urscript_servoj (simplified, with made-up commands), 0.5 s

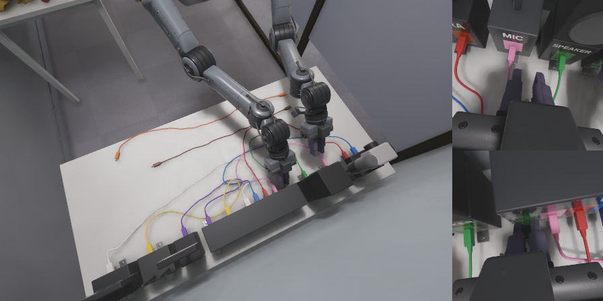R joints 48 -13 -18 46 17 -57 6, 778 -50 58, 64 0 -77, 0 -100 0, 11. L joints 38 -4 -20 73 16 -72 6, 734 105 97, 64 0 -77, 1 -100 0, 19. Torso joints 367. Base. Camera 821 -308 794, -30 16 -94, 42 91 2
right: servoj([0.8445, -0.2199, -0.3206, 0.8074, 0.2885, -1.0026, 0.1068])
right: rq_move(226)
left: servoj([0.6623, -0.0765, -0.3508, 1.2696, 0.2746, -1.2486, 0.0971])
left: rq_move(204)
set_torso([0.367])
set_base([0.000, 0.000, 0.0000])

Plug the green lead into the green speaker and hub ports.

right: servoj([0.9089, -0.2266, -0.2935, 0.7049, 0.2565, -0.9204, 0.1263])
right: rq_move(255)
set_base([0.000, 0.000, -0.0002])
